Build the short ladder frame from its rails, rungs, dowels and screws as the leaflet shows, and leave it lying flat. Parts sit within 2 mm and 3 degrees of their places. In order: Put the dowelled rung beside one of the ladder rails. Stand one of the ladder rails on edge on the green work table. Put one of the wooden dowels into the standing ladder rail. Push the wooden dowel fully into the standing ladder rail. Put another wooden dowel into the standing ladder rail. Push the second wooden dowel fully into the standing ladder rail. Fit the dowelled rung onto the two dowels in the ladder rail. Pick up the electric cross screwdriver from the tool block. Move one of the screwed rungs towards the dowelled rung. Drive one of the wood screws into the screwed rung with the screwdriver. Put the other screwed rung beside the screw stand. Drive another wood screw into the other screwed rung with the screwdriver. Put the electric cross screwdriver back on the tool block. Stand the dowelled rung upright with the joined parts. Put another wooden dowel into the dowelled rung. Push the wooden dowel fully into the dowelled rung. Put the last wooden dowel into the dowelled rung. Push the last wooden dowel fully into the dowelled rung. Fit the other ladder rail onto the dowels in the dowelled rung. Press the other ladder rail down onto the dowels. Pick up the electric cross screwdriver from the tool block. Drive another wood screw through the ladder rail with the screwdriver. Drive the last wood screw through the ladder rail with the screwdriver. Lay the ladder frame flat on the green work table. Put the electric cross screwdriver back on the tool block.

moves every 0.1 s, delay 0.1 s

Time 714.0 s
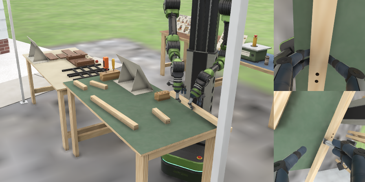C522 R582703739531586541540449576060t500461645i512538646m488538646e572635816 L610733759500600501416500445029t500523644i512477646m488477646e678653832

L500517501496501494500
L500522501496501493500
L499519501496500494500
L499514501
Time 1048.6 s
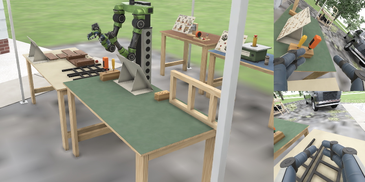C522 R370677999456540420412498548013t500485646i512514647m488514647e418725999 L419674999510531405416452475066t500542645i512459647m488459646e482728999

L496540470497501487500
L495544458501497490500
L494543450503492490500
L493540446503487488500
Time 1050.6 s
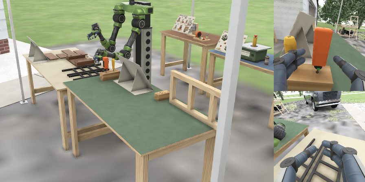C522 R370677999456540420412498548013t500485646i512514647m488514647e418725999 L424708951557514419418500442066t500542645i512459647m488459646e468717999

L509501490
hold
hold
Lt500496500i500504500m500504500
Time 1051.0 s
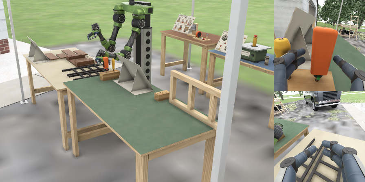C522 R370677999456540420412498548013t500485646i512514647m488514647e418725999 L426708947557514419418500443066t500542645i512459647m488459646e469717999

Lt500495500i500505500m500505500
Lt500495500i500505500m500505500
Lt500495500i500505500m500505500
Lt500495500i500505500m500505500
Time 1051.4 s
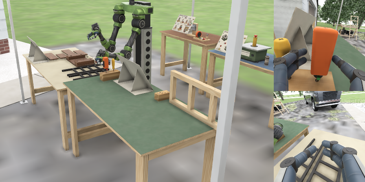C522 R370677999456540420412498548013t500485646i512514647m488514647e418725999 L426708947557514419418500443056t500537645i512464647m488464646e469717999

Lt500495500i500505500m500505500
Lt500495500i500505500m500505500
Lt500495500i500505500m500505500
Lt500495500i500505500m500505500
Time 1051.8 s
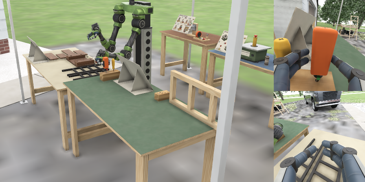C522 R370677999456540420412498548013t500485646i512514647m488514647e418725999 L426708947557514419418500443045t500531646i512470647m488469646e469717999

Lt500495500i500505500m500505500
Lt500500499i500505500m500505500
Lt500493498i500505499m500504499
Lt500478493i500516495m500515496
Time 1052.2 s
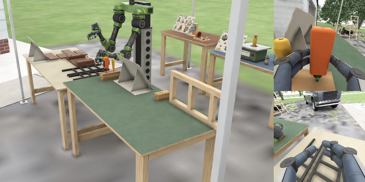C522 R370677999456540420412498548013t500485646i512514647m488514647e418725999 L426708947557514419418500443039t500530645i512474647m488473647e469717999

Lt500465485i500525490m500524491
Lt500463482i500529488m500528489
Li500530488m500529488
hold
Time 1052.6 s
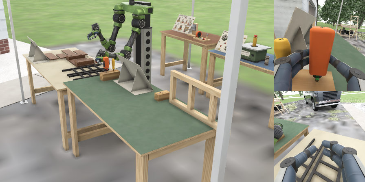C522 R370678999456540420412498548013t500485646i512514647m488514647e418725999 L426708947557514419418500443035t500526644i512474647m488474646e469717999

hold
L500490501
L500480501
L500470501
L501466501
